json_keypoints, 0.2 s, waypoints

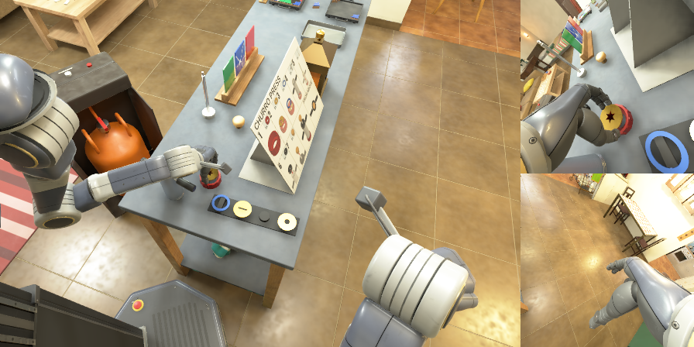R 582 -168 385, 0 0 -100, 100 0 0, 96, tips 15 -12 123, 24 105 124, 6 106 125, -10 40 66, -21 39 60. L 347 344 51, 0 -1 -100, -48 -88 1, 49, tips 16 -13 124, 24 -77 125, 6 -76 125, -10 -42 56, -22 -42 51. Base. Camera 309 -202 874, 19 50 -84, 95 -31 3
{"right": {"points": [582.1, -168.6, 505.3, 524.2, -168.5, 385.3, 640.2, -168.2, 385.4], "thumb": [15.1, -12.3, 123.0], "index": [23.9, 105.4, 124.4], "middle": [6.1, 106.3, 125.3], "ring": [-10.1, 39.8, 66.3], "little": [-21.4, 38.8, 59.6]}, "left": {"points": [347.0, 344.4, 171.1, 330.7, 313.5, 51.3, 363.5, 373.8, 51.0], "thumb": [15.6, -13.2, 124.3], "index": [24.2, -77.1, 125.2], "middle": [5.9, -76.5, 125.4], "ring": [-10.5, -42.0, 56.0], "little": [-22.2, -42.3, 50.9]}, "base": [0.0, 0.0, 0.000]}

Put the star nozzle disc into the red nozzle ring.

{"right": {"points": [581.9, -168.6, 505.4, 524.1, -168.6, 385.3, 640.1, -168.3, 385.4], "thumb": [14.9, -12.0, 123.1], "index": [23.6, 105.5, 124.3], "middle": [5.5, 106.3, 125.3], "ring": [-10.2, 40.0, 66.2], "little": [-21.0, 38.8, 59.9]}, "left": {"points": [346.9, 344.7, 164.9, 334.2, 320.2, 45.0, 360.0, 367.7, 44.7], "thumb": [16.3, -25.2, 123.6], "index": [23.6, -71.4, 124.4], "middle": [5.9, -69.8, 123.4], "ring": [-10.7, -42.2, 55.8], "little": [-21.8, -42.3, 50.8]}, "base": [0.1, -0.2, 0.000]}
